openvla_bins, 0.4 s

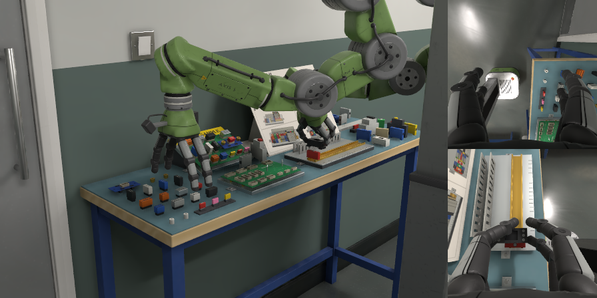R 321 -34 1666, 43 65 62, 69 20 -69, 10, tips 18 -13 147, 18 13 147, -18 15 146, -18 -55 147. L -96 55 1129, 1 96 29, -66 -22 72, 126, tips 18 74 147, 18 -74 147, -18 -74 147, -18 74 147. Base. Camera 545, -1 -96 -29

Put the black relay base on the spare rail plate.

131 144 133 129 133 128 21 128 128 128 128 128 128 128 128 128 128 128 128 128 128 128 128 128 128 255 128 128 128 128 128 128 128 128 128 128 128 128 128 128 128
